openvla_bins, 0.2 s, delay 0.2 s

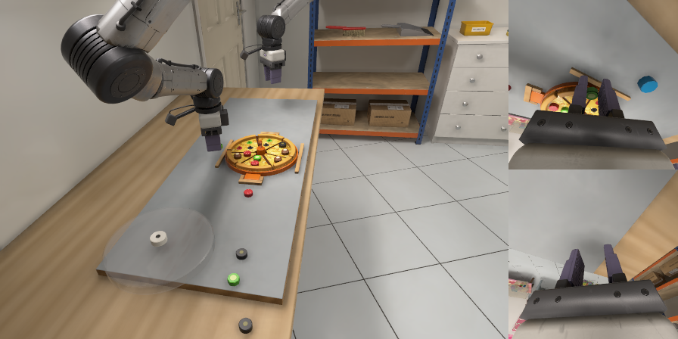R 68 -332 1183, 7 84 54, -41 -47 78, 35. L -113 -71 902, 6 84 55, -15 -53 83, 21. Base. Camera 495, -6 -84 -54

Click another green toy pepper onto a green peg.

128 128 128 128 128 128 95 157 120 137 124 79 97 32 128 128 128
